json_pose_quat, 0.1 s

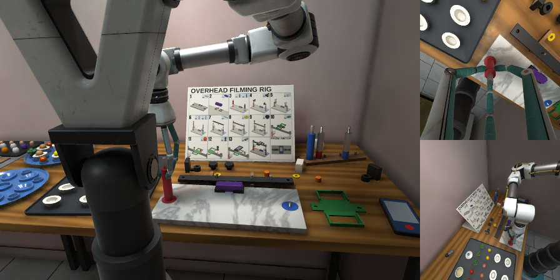R 279 9 906, 0 0 -100, 9 -100 0, 20, tips 0 -17 199, 15 9 199, -13 8 199. Base. Camera -368 -224 1253, 92 15 -35, 14 -99 -5
{"arm": {"position": [0.279, 0.009, 0.906], "rotation": [0.002, 0.999, 0.047, 0.000], "gripper": 0.020, "thumb": [0.000, -0.017, 0.199], "index": [0.015, 0.009, 0.199], "middle": [-0.013, 0.008, 0.199]}, "base": [0.000, 0.000, 0.000]}

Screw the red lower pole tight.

{"arm": {"position": [0.282, 0.011, 0.906], "rotation": [0.000, 0.969, -0.247, 0.004], "gripper": 0.006, "thumb": [0.000, -0.003, 0.195], "index": [-0.002, -0.002, 0.192], "middle": [0.003, -0.002, 0.192]}}
